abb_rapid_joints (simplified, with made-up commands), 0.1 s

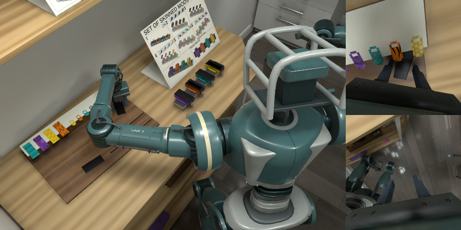R joints 148 67 -123 132 -62 93 30, 302 -262 1005, 0 0 -100, 49 -87 0, 50. L joints 77 71 -83 83 -94 85 21, 462 475 820, 0 1 -100, 16 -99 -1, 50. Torso joints 305. Base. Camera -421 374 1876, 59 -9 -80, -20 -98 -3
T_ROB_R: MoveAbsJ [147.6,67.1,-123.4,131.7,-61.5,92.7,29.7], v10, fine, tool0;
T_ROB_R: g_MoveTo 49.6;
T_ROB_L: MoveAbsJ [77.2,71.1,-82.6,83.1,-93.8,85.0,20.9], v10, fine, tool0;
T_ROB_L: g_MoveTo 50.4;
Set_torso [305.3];
Set_base [0.0,0.0,0.0];

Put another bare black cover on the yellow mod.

T_ROB_R: MoveAbsJ [147.5,67.0,-123.4,131.6,-61.5,92.7,29.7], v10, fine, tool0;
T_ROB_L: MoveAbsJ [77.0,71.0,-82.7,83.0,-93.9,84.8,20.9], v20, fine, tool0;
T_ROB_L: g_MoveTo 50.5;
